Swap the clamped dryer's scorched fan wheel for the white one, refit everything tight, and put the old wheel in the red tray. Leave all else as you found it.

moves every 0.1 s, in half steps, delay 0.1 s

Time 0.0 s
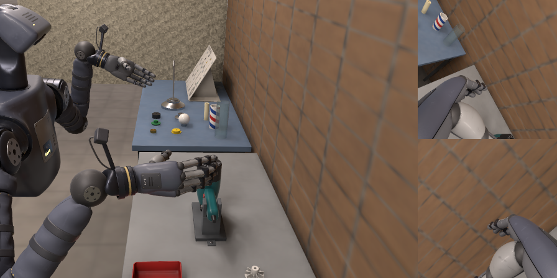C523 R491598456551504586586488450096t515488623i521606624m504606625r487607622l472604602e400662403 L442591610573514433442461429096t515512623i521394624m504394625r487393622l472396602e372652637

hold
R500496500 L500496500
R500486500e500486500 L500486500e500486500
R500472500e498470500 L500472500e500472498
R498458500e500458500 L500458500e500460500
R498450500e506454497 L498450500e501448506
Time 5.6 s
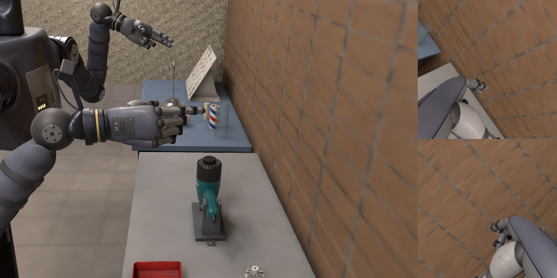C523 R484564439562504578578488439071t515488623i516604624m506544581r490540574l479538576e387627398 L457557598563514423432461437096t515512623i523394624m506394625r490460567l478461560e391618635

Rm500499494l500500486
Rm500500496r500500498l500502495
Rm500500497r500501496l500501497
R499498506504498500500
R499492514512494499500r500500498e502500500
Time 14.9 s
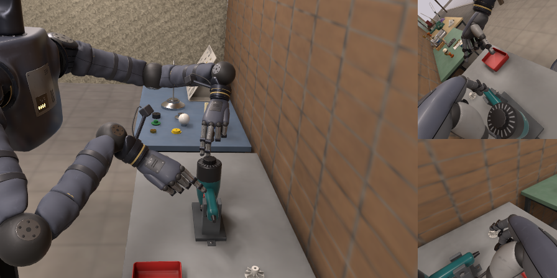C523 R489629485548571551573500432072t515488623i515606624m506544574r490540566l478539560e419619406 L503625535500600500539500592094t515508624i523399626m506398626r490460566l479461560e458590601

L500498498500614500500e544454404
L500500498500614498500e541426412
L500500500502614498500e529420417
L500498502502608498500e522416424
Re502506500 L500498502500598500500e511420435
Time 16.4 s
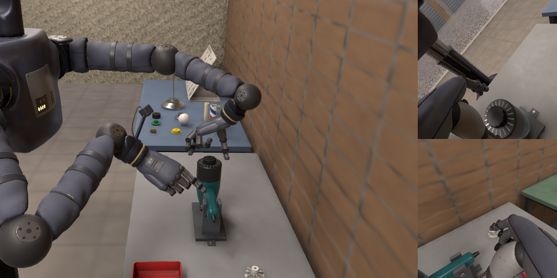C523 R489629485548571552573500432072t515488623i515606624m506544574r490540566l478539560e419619406 L504634534500600500596500473094t515508624i523399626m506398626r490460566l479461560e468573570

L502532500
L500518500
hold
hold
hold
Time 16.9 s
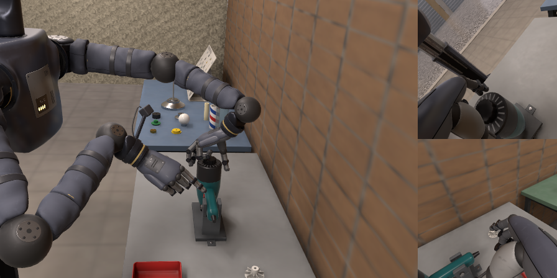C523 R489629485548571552573500432072t515488623i515606624m506544574r490540566l478539560e419619406 L504640534500600500596500473094t515508624i523399626m506398626r490460566l479461560e467575569

Lt500495500i500505500m500505500
L500500500500498500500t500489500i500511500m500511500
L500500500500496500500t500489500i501510500m500511500
Lt500490500i501509500m501511500
L500500500500498500500t500496501i500501500m500502500l500500499
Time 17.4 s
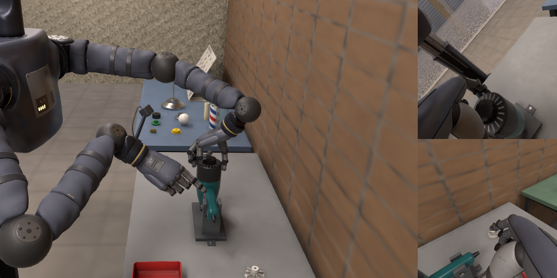C523 R489629485548571552573500432072t515488623i515606624m506544574r490540566l478539560e419619406 L505640534500600500597500475072t515497625i524410626m506410626r490460566l479461560e467576569

L500500500500496500500t501475499i499510500m500510498r500500498l500500498
L500498500500488500500t503454492i498520499m500520496r500500497l500500497
L498500500500480500500t505445486i498526498m499525495r500500497e501496508
L498498500500460500500t506447486m499525495r500500497l501500497
L498498498500438500500t510446484i497528496m499528493r500500497
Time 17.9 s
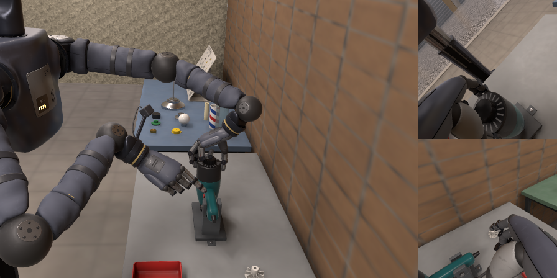C523 R489629485548571552573500432072t515488623i515606624m506544574r490540566l478539560e419619406 L505640535500600500600500491067t509494625i525412626m507411625r490460562l479461556e467575571

L498498498498414500500t512446484r500500497l501499498
L498498498498394500500t513446484m498529493r500500497l500500498e488502595
L498498500500386500500
L498498500500386500500t508450487i497525497m499524495r500499497l500500498
L496498502498386500500t505458491i498520498m500520496l500499498e462492616
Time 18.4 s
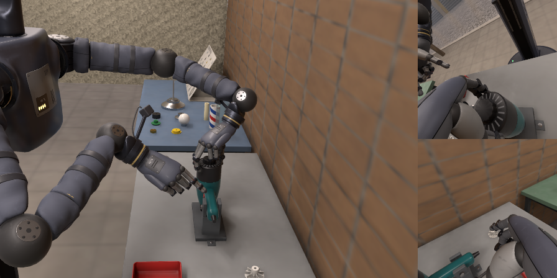C523 R489629485548571552573500432072t515488623i515606624m506544574r490540566l478539560e419619406 L505640534500600501568499573067t517494625i524412626m505412625r491460558l479461553e463577594

L496498502498386500500t503467495i498516499m500515498r499499498l500499498
L496498500500390500500t502476498i499511500m500511499r499499498l500499498e454472592
L496498500500394498500t502485499i500507500m500507499l500499498e464452569
L496498498498412498500t501493500i500503500m501503500r500499499
L496498498498432498500t501485500i500507501m501507500r500498500l500499500e486446519
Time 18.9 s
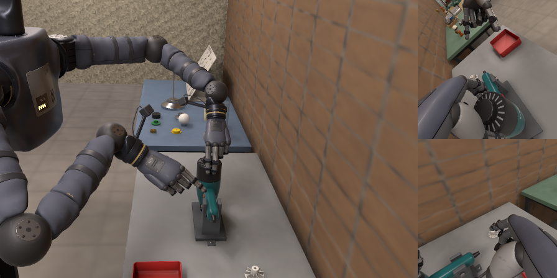C523 R489629485548571552573500432072t515488623i515606624m506544574r490540566l478539560e419619406 L505640534500600500480500598070t516496625i523410625m505411625r490459555l478459550e453568615

L498498498500444500500t503469497i499516500m500515498r500499502l500500502
L498498498500446500500t505450489i498525498m500524495
L498498498500448500500t506445484i498528496m500527493r500500501
L496498498502450500500t506443483i498529496m500528493r500499499l501500500e501474492
L496500498502450500500e499514506
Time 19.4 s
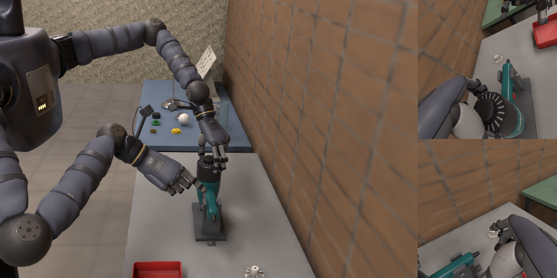C523 R489629485548571552573500432072t515488623i515606624m506544574r490540566l478539560e419619406 L505640535499600500436499577067t515494625i523412626m505412625r490457557l478459552e452556614

L498500498500450500500t506446484m500527493e499538510
L498498498500446500500t505451487i498526497m500525494l500500499e502544504
L498498498502430498500t504459491i499521498m501520496r500500499l500499499
L500498496502414498500t503468495i499516499m501516497r500499498
L500498496502400498500t502477498i499512500m501512499l500499499
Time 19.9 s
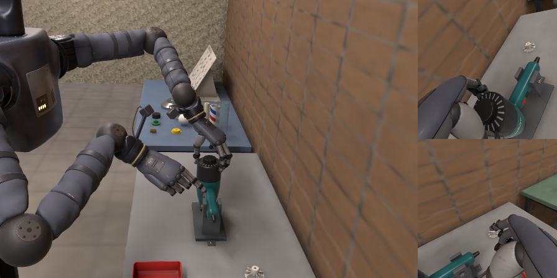C523 R489629485548571551573500432072t515488623i515606624m506544574r490540566l478539560e419619406 L505640535499600500404500527068t515495625i524412626m506412625r490457555l478458551e454565614

L500498496502392500500t502486500i499507500m500507500e544514424
L500498496502388500500t502490500i499505500m500505500
L500498498502386500500t502488500i499506500m500506499r499501501l500501501e540518406
L500498498502386500500t503474498i499512500m500512498r500501502l501501502
L500498498502386500500t505456492i499521499m500521496r500501503l501501502e526518409
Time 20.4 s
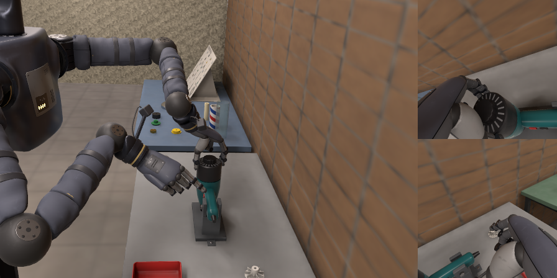C523 R489629485548571551573500432072t515488623i515606624m506544574r490540566l478539560e419619406 L505640535500600499426500433069t515496624i523411625m506412625r490457556l478458551e464571593

L500498498502388502500t506443483i498529496m500528493r500500501e522490408
Re498500500 L500498498502388502500t506444484m500527494e516464408
L500496498502400500500t506446485r500500499l500500499e508472427
L502496500500422500500t505451488i498526497m500525495
L502498500500452500500t504459491i498522498m500521496r500499499
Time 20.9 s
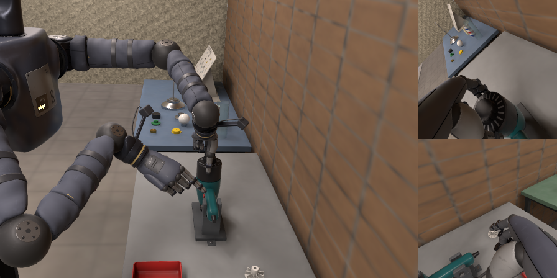C523 R489629485548571552573500432072t515488623i515606624m506544574r490540566l478539560e419620406 L504640534500600500508500400068t515494625i524411625m505412625r490457557l478459551e467568574

Lt503467495i499517499m500517497r500499499l500499499
Lt503476498i499512500m501512499r499499498
L500498500t502484499i499508500m501508499
Lt502488500i499506500m501507500
Lt501490500m500506500r500500501
Lt500495500i500503500m500503500r500500501
Lt500499500i500499500m500499500r500500499
L502498498500506500500t500501500i500498500m500498500r500500499
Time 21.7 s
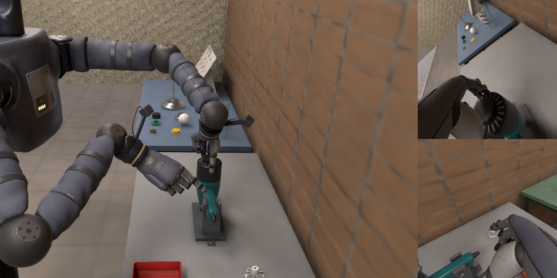C523 R489629485548571552573500432072t515488623i515606624m506544574r490540566l478539560e419619406 L504640534500600500517500401071t515497624i524411625m506411626r490456556l478458550e468569572

L502498500500512500500t500502500i500497500m500497500
L500498500500530500500t500503500i500497500m500497500
L500500500500552500500t500509500i500492500m500492500r500500503l501502503e498480522
L498500500500578500500t500507500i500495500m501494500r500501504l500501503
L498500502500598500500t500503500r500503507l500501504e492464551
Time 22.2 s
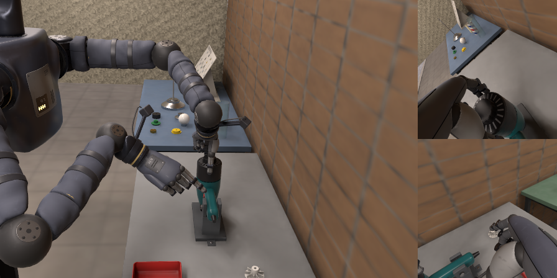C523 R489629485548571552573500432072t515488623i515606624m506544574r490540566l478539560e419619406 L505639534500600500487500401086t515504624i524402625m506404626r490457557l478459552e467565577

L498500502500610500500r500504505l501503504
L500500502500612500500r500501505l501502505e481464578
L500500500500612500500r500500504
L500500500500612500500r500500502l500499503e469478587
L500500500500612500500r500500502l500500502
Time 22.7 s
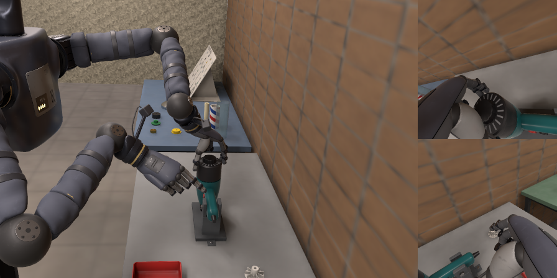C523 R489629485548571552573500432072t515488623i515606624m506544574r490540566l478539560e419619406 L505639534500600500409500458087t515505624i524402625m507402626r490460565l478461558e462557597

L500498500500612500500r500500501e459486586
L500500502498606500500
L500500502498600502500e470476545
L500500500498586502500l501500500e485454507
L504498500498564500500
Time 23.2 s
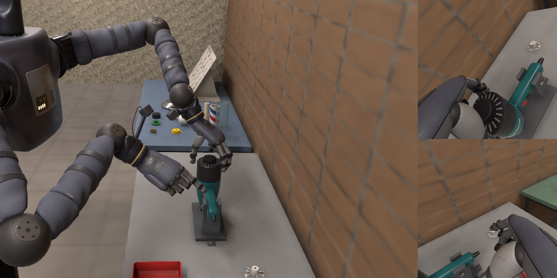C523 R489629485548571551573500432072t515488623i515606624m506544574r490540566l478539560e419619406 L504640534499600501415499552087t515505624i524402625m507402626r490460566l478461560e454550610

L504498500500546498500
L504498502500540500500e500496498
L504498502500540500500
L502500500498542500500e495562535
L500500500500548500500e493588539
